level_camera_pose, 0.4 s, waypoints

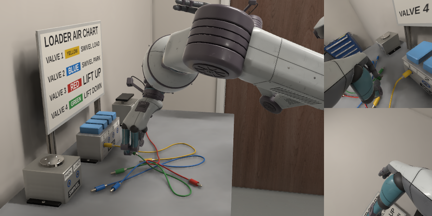R 101 38 1355, -83 -13 -54, -51 -23 83, 119, tips 21 -14 152, 30 130 154, 6 130 155. L -86 444 980, -9 100 1, 33 2 94, 0, tips 24 -44 133, 27 -72 135, 9 -55 81. Camera 488, 0 30 96, 100 0 0
R525510589417487446449477583119t500500500i500500500m500500500 L478611495491600501533502594000t500500500i500500500m500500500

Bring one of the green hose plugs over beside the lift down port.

R525510589416487447450477584119 L480605503491600501534502594000t501491496i502509496m500500499
